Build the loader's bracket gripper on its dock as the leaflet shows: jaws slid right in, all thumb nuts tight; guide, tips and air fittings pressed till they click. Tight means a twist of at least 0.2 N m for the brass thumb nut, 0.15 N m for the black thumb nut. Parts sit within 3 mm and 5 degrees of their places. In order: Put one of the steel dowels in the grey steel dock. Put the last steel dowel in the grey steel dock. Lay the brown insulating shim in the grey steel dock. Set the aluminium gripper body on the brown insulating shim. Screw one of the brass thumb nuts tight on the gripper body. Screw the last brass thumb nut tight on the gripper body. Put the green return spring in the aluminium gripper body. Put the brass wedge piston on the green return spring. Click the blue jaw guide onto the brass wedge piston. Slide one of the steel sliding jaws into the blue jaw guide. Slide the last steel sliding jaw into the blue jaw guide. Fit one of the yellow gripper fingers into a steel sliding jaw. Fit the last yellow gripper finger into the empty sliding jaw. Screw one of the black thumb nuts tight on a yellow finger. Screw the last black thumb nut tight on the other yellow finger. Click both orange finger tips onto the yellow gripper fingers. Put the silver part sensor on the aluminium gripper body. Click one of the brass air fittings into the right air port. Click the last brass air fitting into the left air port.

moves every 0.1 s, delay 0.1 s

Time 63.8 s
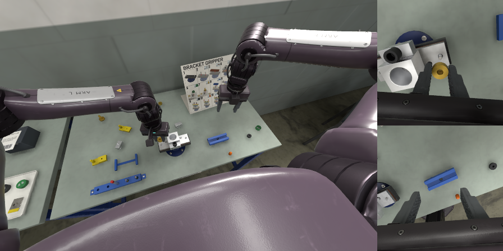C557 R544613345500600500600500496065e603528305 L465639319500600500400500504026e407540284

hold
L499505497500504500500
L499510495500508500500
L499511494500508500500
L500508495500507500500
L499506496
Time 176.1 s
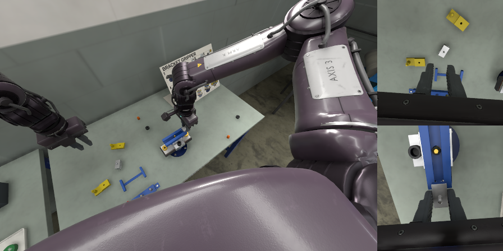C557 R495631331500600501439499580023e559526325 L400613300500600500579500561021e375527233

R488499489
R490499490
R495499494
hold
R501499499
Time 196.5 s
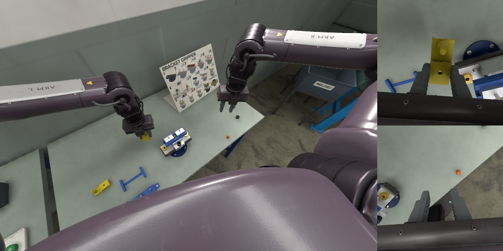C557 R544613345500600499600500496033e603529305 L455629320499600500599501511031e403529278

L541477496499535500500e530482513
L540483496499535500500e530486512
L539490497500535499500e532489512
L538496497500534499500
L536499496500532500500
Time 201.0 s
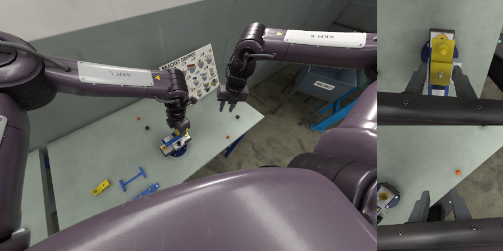C557 R543613345500600499600500496033e603529305 L489631326500600501560500420041e432527290

hold
L499487498
L497476497
L486476491500499500500
L473481483500499500504
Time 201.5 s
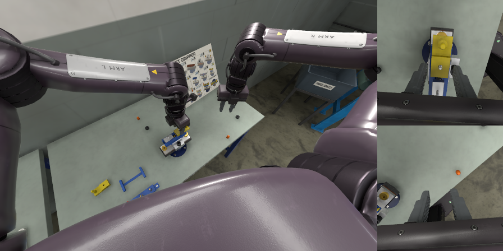C557 R543613345500600499600500496033e602529305 L486623325500600501560501420041e428523288

L463490477500499500500
L458500473500498500500e462493482
L457508473
L458513474500499500500
L460517475499499500500
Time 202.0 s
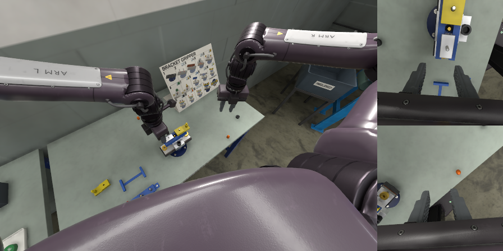C557 R543613345500600499600500496033e603529306 L465624312500600502562501422045e407520278

L460520475499499500500
L460521475500499500500
L460521475500498500500
L460520475
L460520475500499501500e468521470
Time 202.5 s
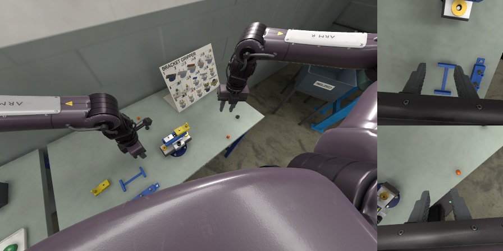C557 R543613345500600499600500496033e603529305 L443635299501600501564500423045e389526264

L460520475500499501500e466532464
L460521475500499500500e467536456
L460521475500499500500e473535453
L460520475500498500500e480529453
L460520476e485522451
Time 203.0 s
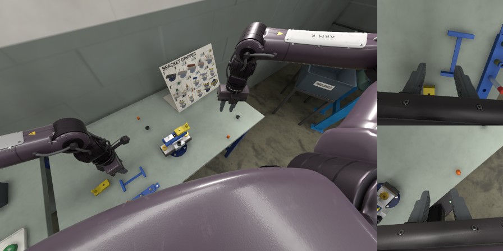C557 R544613346500600499600500496033e604529306 L419649284501600501566500425045e373544239

L460521476500499501500e490516456
L462520476500499501500e495514457
L464519478500499500500
L471517482500499500500
L480514487
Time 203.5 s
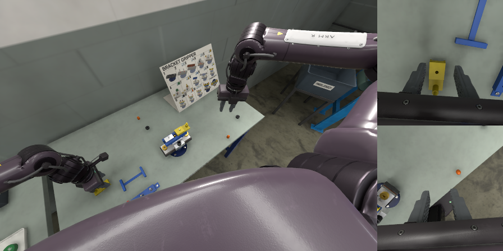C557 R544613346500600500600500496033e604529306 L401658274500600501567500426045e371550217

L490509494
L498504498
L501501500
hold
hold
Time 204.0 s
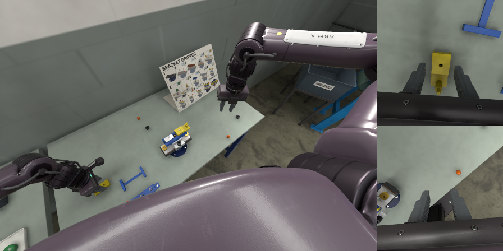C557 R544613346500600499600500496033e603529306 L399661272500600501568500426045e371551215

hold
hold
L501499499
L502499500
hold
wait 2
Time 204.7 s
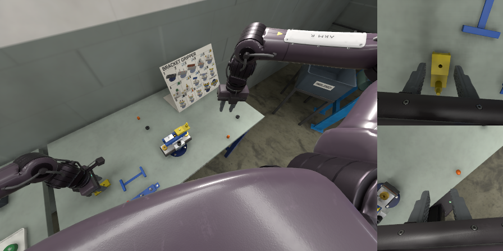C557 R544613346500600499600500496033e603529306 L399661272500600501568500426045e371551216

L500505498500499500500
L500510498
L500512499
L501512499
L501508499
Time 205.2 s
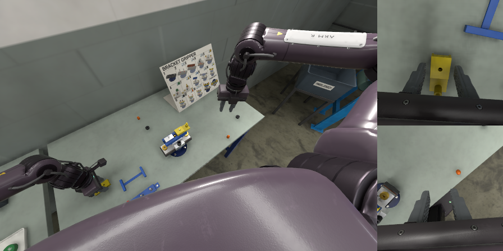C557 R544613346500600499600500496033e603529306 L399667272500600500568500427045e371552218

L501504499
L501501500500500500500
hold
L500499499
L500499499500500500460
L500499499500500500460
